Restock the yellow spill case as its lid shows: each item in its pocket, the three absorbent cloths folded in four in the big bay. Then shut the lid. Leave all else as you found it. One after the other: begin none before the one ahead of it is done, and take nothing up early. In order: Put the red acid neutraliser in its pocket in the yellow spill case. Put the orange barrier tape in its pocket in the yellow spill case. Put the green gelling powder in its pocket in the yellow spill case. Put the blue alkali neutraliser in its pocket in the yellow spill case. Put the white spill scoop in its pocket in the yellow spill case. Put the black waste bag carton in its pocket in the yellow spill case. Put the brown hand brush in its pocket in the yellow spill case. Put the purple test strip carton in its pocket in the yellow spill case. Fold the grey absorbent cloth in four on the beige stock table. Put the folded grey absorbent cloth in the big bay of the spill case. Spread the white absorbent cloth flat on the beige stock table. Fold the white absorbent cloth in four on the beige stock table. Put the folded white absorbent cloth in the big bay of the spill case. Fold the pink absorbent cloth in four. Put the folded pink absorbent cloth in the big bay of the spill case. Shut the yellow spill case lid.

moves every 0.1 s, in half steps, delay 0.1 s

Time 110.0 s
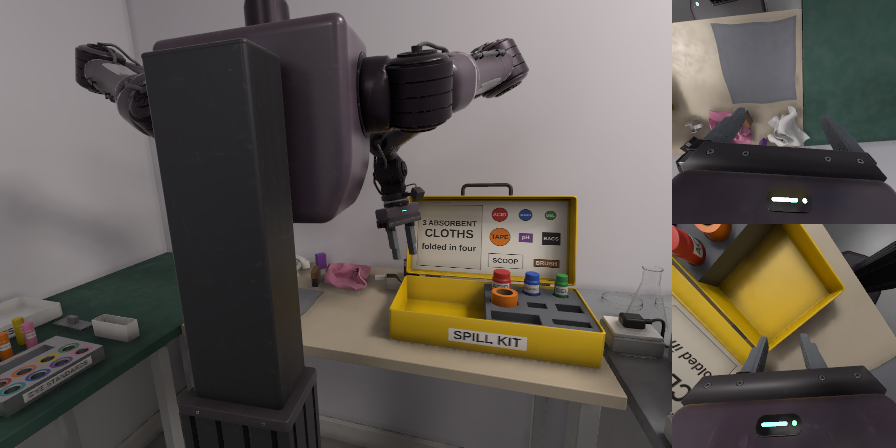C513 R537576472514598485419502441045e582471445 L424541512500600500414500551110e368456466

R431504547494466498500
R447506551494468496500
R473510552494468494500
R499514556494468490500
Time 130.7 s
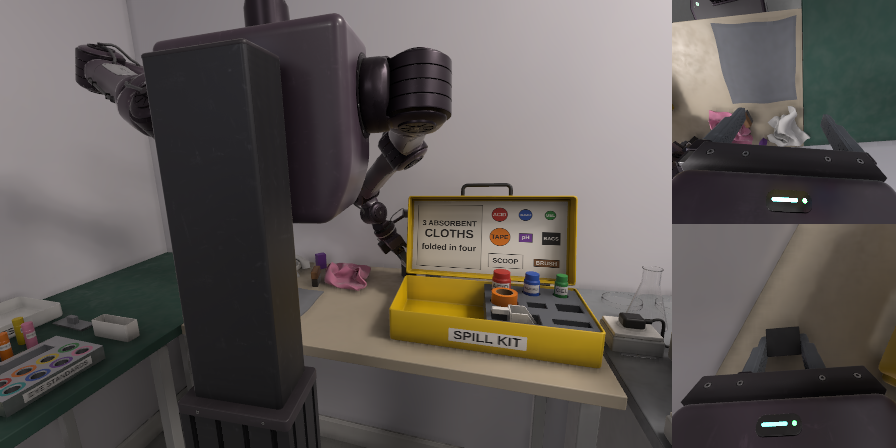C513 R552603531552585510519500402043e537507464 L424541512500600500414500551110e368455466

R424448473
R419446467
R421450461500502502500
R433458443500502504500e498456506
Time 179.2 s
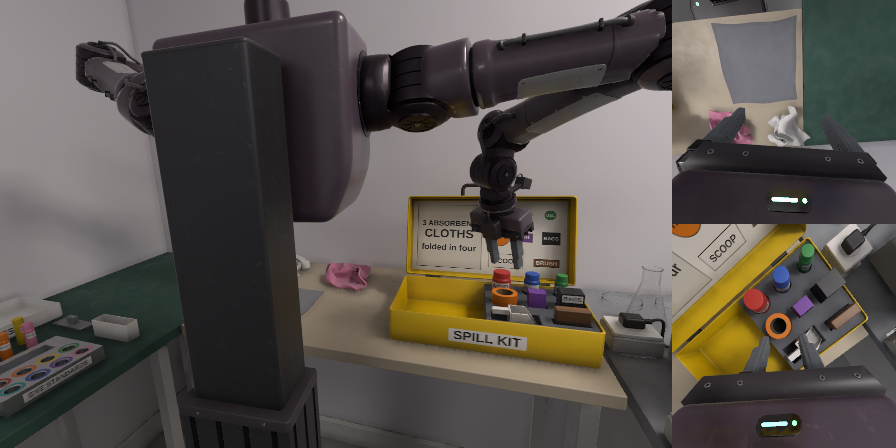C513 R588573438526595519557501418041e598480360 L424541512500600500414500551110e369455466

R498500498
hold
B500501500
B498508500
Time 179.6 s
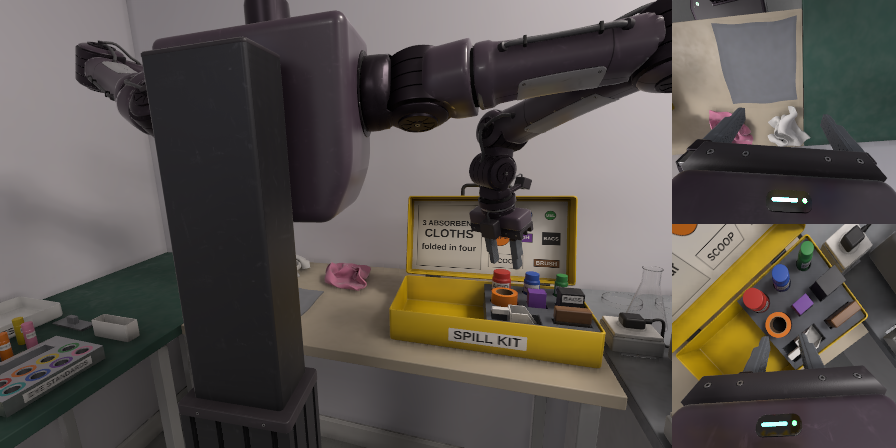C513 R588573438525595518557500418041e599481362 L424541512500600500414500551110e369455466

B494520500
B490533500
B487544500
B486551501
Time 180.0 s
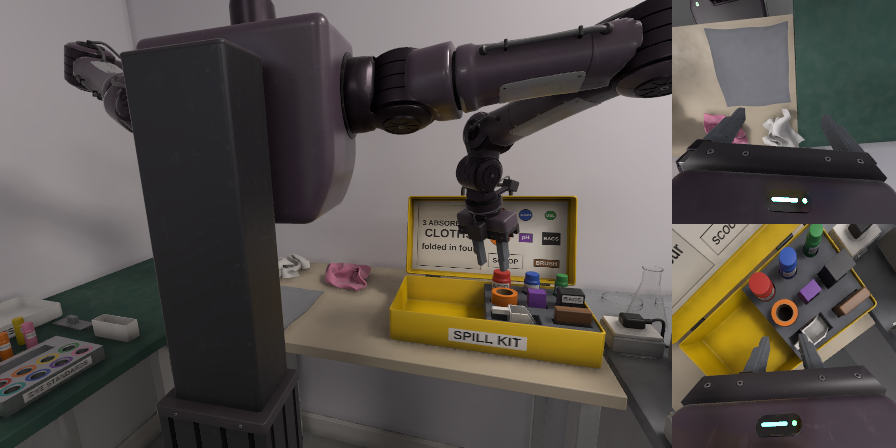C513 R578573438524595518557501418041e590481362 L414541512499600500414499551110e360455466

B485553501
B485551500
B487545500
B490535500
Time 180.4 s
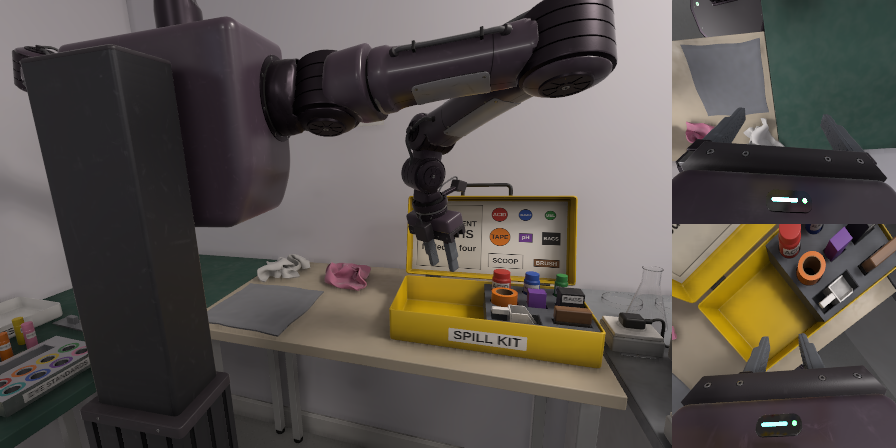C513 R552572438525595518557500418041e566481362 L388541512500600500414500550110e336455465

B494522500
hold
hold
hold
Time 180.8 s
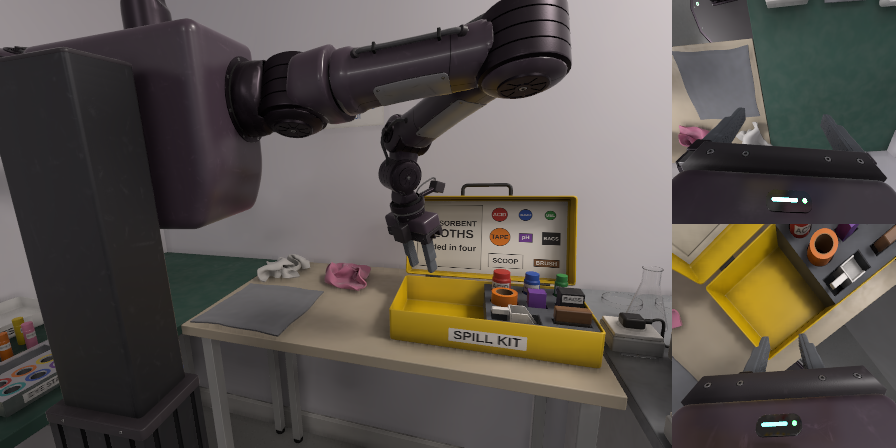C513 R543572438525595518557500418041e555481362 L380541512500600500414500550110e325455466

hold
hold
hold
hold
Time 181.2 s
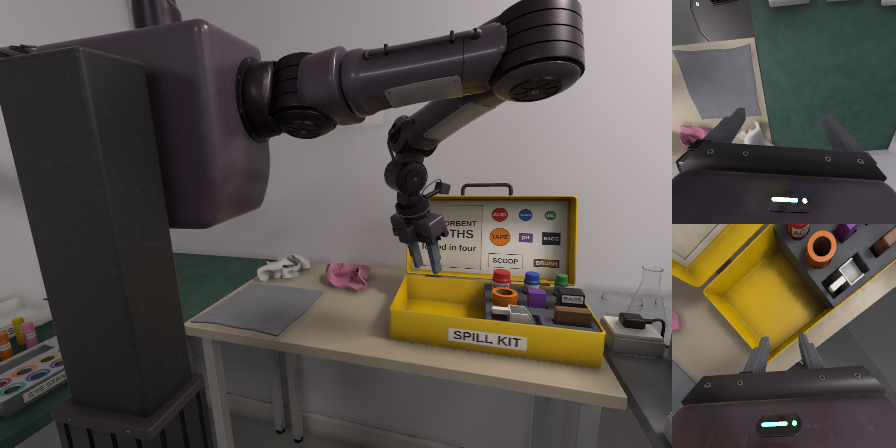C513 R545573438525595518557501418041e556481361 L381541512500600500414500550110e326455465

hold
hold
hold
E498500
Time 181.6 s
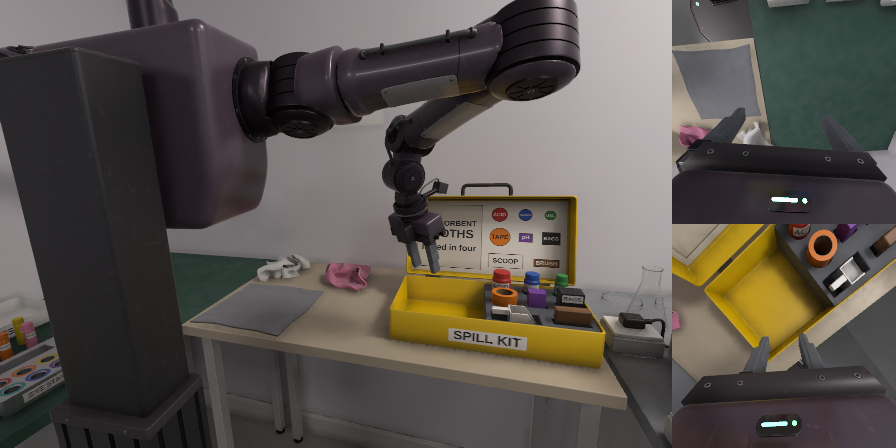C513 R544573438525595518557500418041e555481362 L381541512500600500414500550110e325455465

E482499
E455498
E430496
E423496
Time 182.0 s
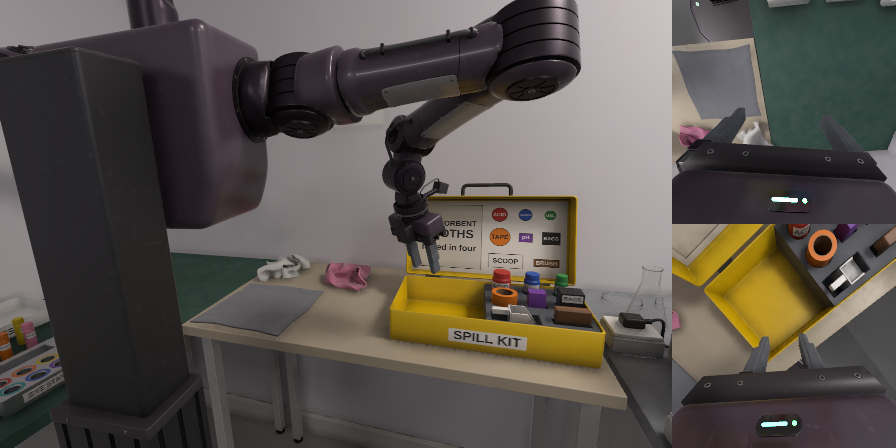C513 R544573438525595518557500418041e555481361 L381541512500600500414500550110e325455465

E440497
hold
hold
hold
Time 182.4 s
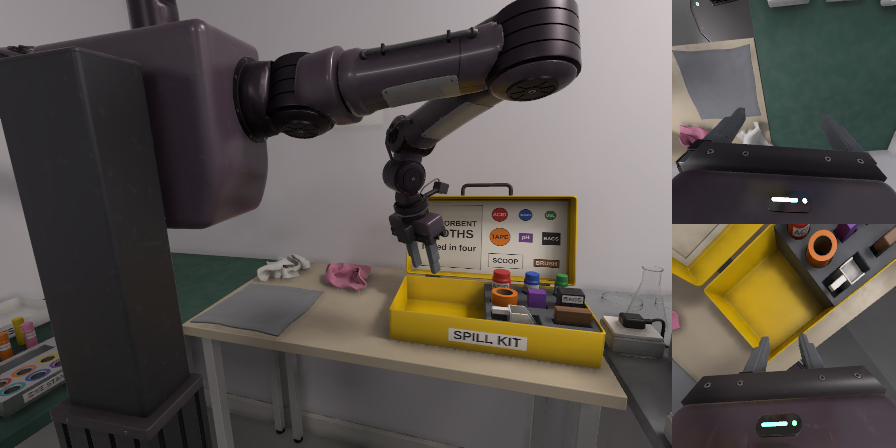C513 R545573438525595518557500418041e555481362 L381541512500600500414500550110e325455465

hold
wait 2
R497500499500502500495 L499500496500502500460
R482502503499506503500 L501510491500508500460
R465504510498512505500 L506522487500516500460
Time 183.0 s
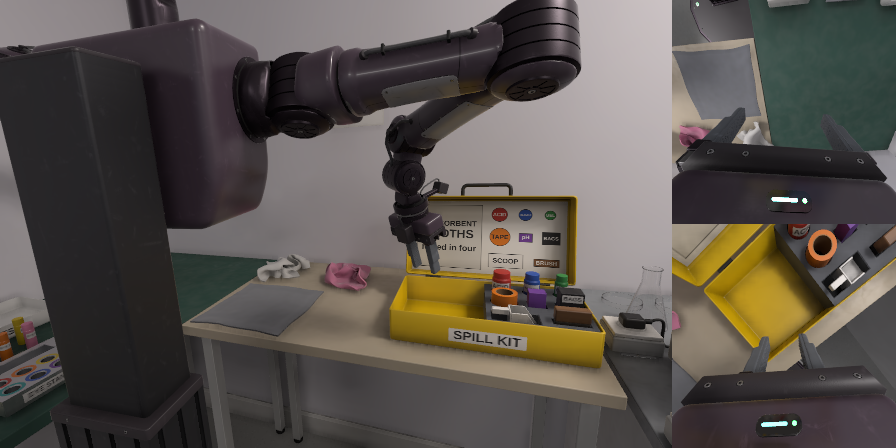C513 R544573438525595518557500418041e556481362 L381541512500600500414500551110e325455465

R450506516499518507500 L510532481500526500500
R440510517497522510500 L510536477500532500460
R436510519496524510500 L511538474500534500460e496524510
R436510519496526510500 L511540474500532500461
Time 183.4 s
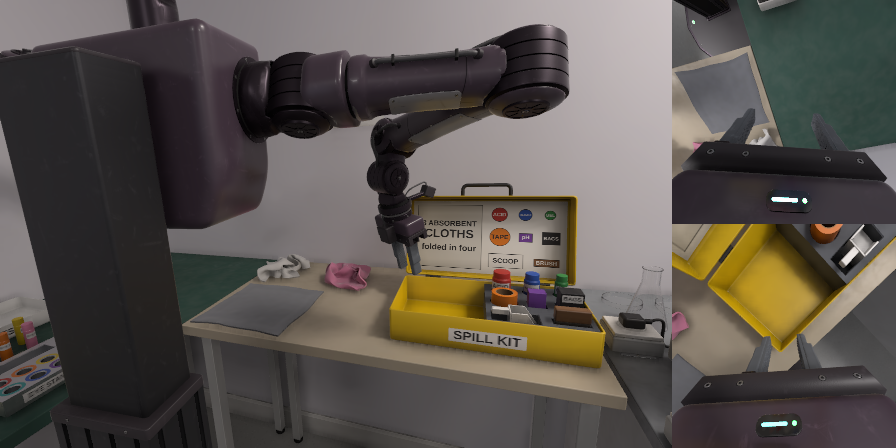C513 R534575441521597513546502411036e560486374 L383547508500600500425500566074e325457467

R442508517497524508500e511518586 L510536477499528498500
R449508514497520508500e503500578 L509530479501526497500e499520509
R452506515497518508500e499496574 L508530477502526499500e497524510
R443508514496522510500e495496579 L510534477500530500500e507522517
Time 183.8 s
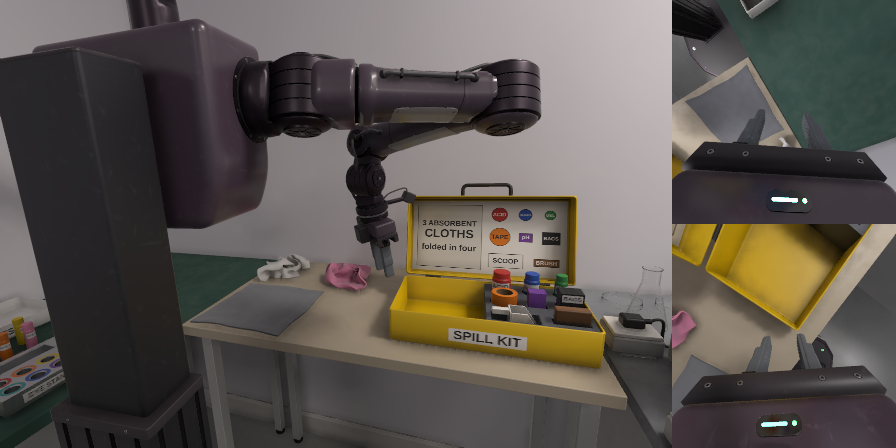C513 R522577445517598507529502404036e562490393 L386556503500600500442500581046e325462469

R436510517497524510500e489492586 L512538476500532500500e507520517
R434512518497524510500e485488586 L512540476500532500500e507524517
R432514514497524510500e478484584 L512540476500534500500e507526517
R429516511499522507500e471482589 L513538473500534500500e507528517
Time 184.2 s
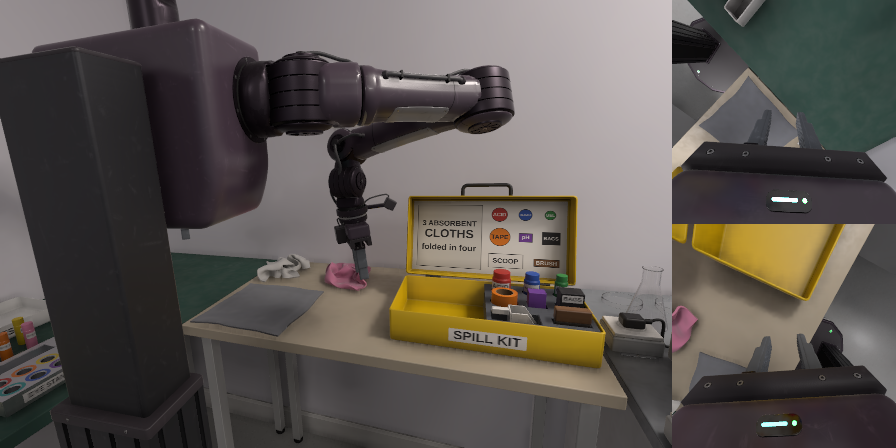C513 R508579449510599502512501401036e560489411 L388564498500600500463500593035e325467472

R427518512500522504500e463488590 L513538473500534500500e507528517
R425520511502522506500e457494586 L511540474501532497500e505532513
R426522508502520506500e453500581 L512540476502532499500e506532515
R428522507500520504500e451510571 L514540475500534500500e514528518
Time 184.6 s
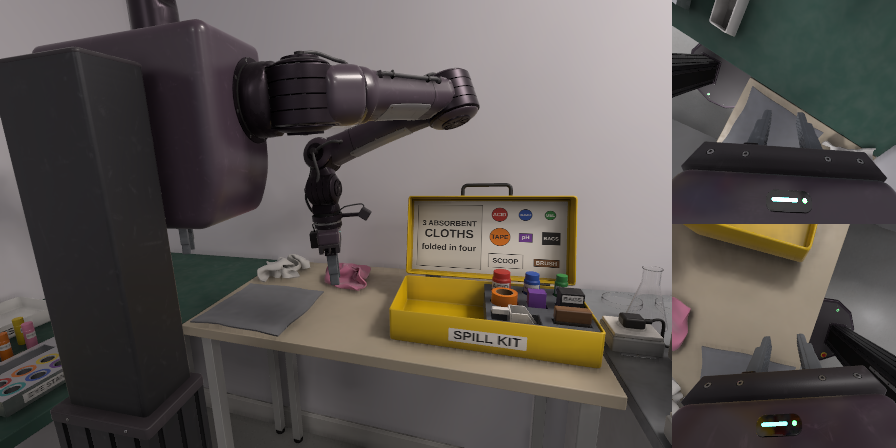C513 R492584452506600500494501400036e551486431 L391574493500600500488500599035e327473475

R428520507500522504500e450522563 L514538475500534500500e516524517
R426520508502522506500e449528555 L514538475500532500500e513524516
R426522508502522506500e448530549 L513540473500532500500e515526516
R429526507501522504500 L512540476500534500500e517526517
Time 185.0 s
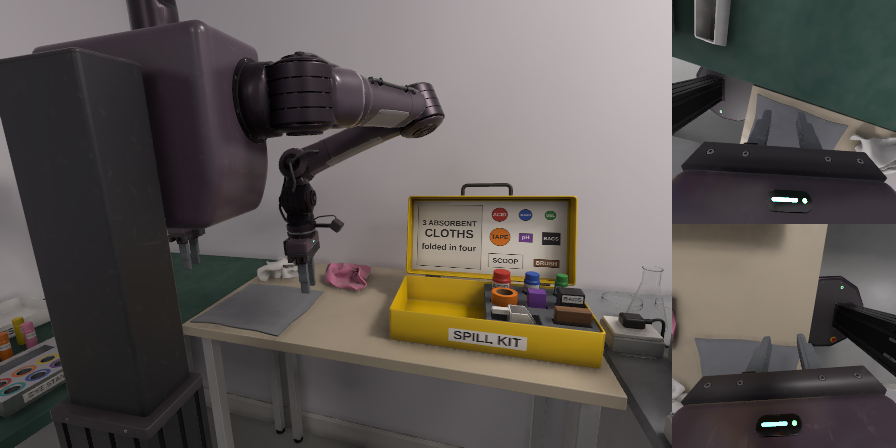C513 R475589454503600500478500402036e540490446 L394583488500600500514500599035e329479479

R436534506501518504500 L514546475500530500500
R446548504501512504500 L519558471502518499500e520544518
R458558504501506502500 L520568468502508499500
R472558500501502502500 L519570471500504500500
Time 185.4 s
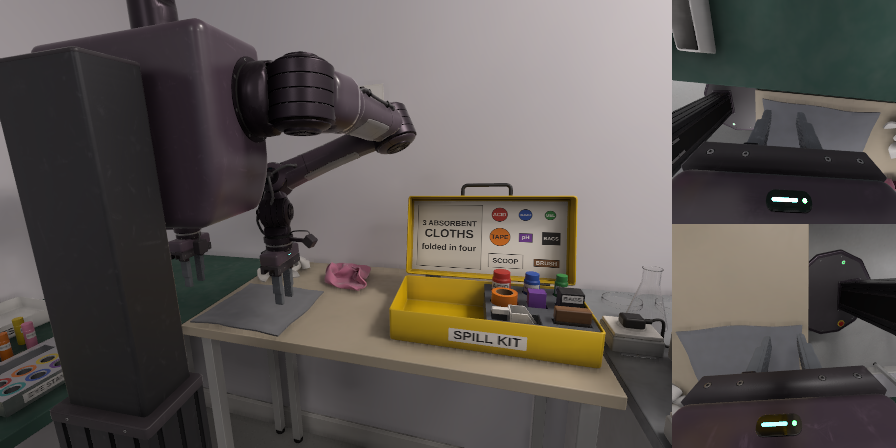C513 R461597456501600500465500406036e528498454 L397594483500600500535500594035e334487482

R482552498e484544498 L516564476
R490542497e491536495 L513552480
R492528497 L509534486
R497512497 L505514491
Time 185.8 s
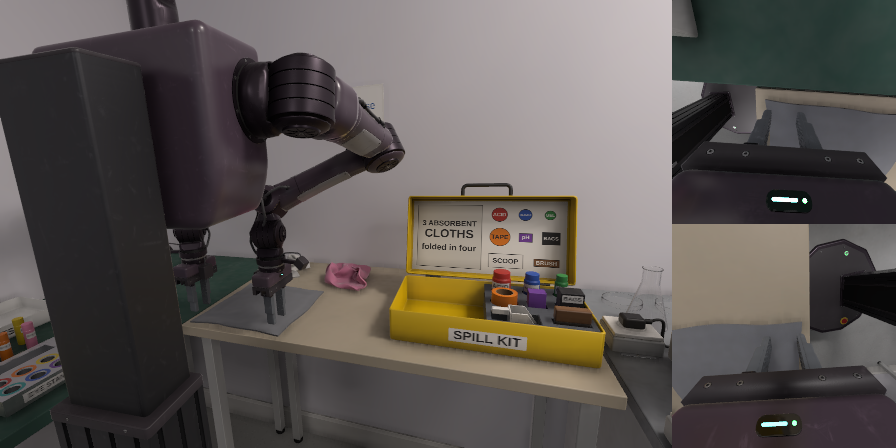C513 R456609456500600500464500407036e522508455 L401609478500600500537500593035e340496486

R499502498
hold
hold
hold
hold
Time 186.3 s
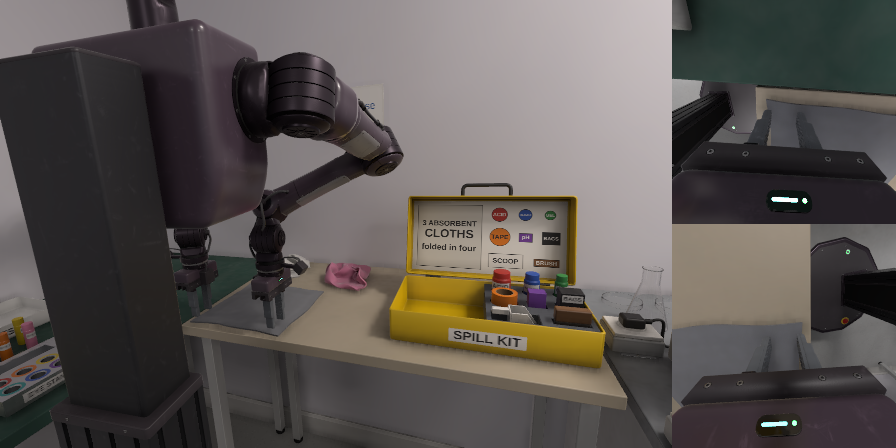C513 R455611456500600500464500407036e522509455 L401611477500600500537500593035e341498486

R503500497 L502498499
hold
hold
R501506497 L502506499
R501512497 L502514499
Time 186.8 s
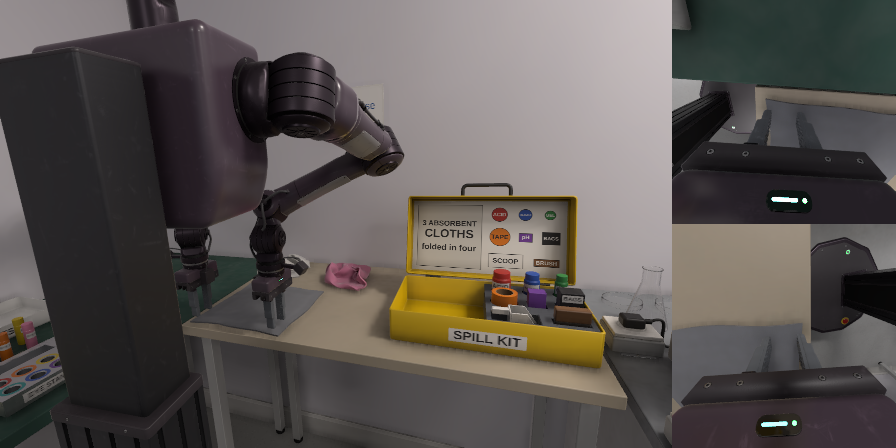C513 R455611456500600500464500407036e522509454 L402611477500600500537500593035e341498486

R501516497 L501516497
R501514497 L502514499
R501508497 L502508499502498499500
hold
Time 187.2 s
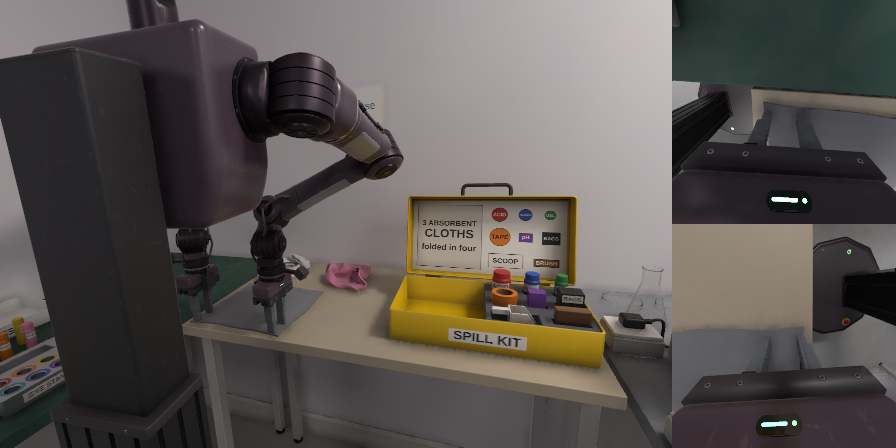C513 R456614456500600500464500407036e522511454 L402614477500600500536500593035e343499487

L500498496500500500500
hold
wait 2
R499500498 L501502497
R499502498 L501504497
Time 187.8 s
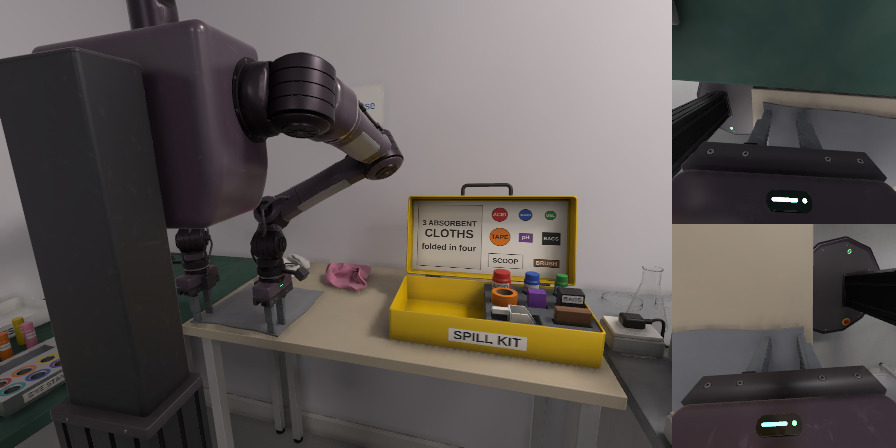C513 R456614456500600500464500407036e522511454 L402614477500600500536500593035e342500486

L501504497
R501502497 L501506497
hold
R502502499
L499504498
